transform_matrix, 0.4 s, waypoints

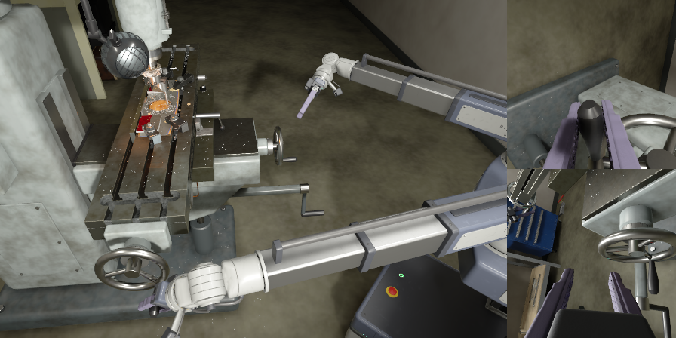R 752 14 883, -5 86 -51, 44 -44 -79, 42. L 608 828 822, 60 25 -76, 56 55 62, 24. Camera 205 952 1551, 48 -58 -66, -77 -64 0
right matrix: 0.899 0.435 -0.051 0.752 0.262 -0.440 0.859 0.014 0.352 -0.785 -0.510 0.883; gripper: 0.042
left matrix: -0.577 0.555 0.599 0.608 0.794 0.552 0.254 0.828 -0.190 0.622 -0.760 0.822; gripper: 0.024

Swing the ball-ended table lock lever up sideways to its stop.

right matrix: 0.898 0.436 -0.050 0.752 0.262 -0.441 0.858 0.013 0.352 -0.784 -0.510 0.884
left matrix: -0.530 0.321 0.785 0.586 0.840 0.321 0.437 0.807 -0.111 0.891 -0.440 0.899; gripper: 0.019
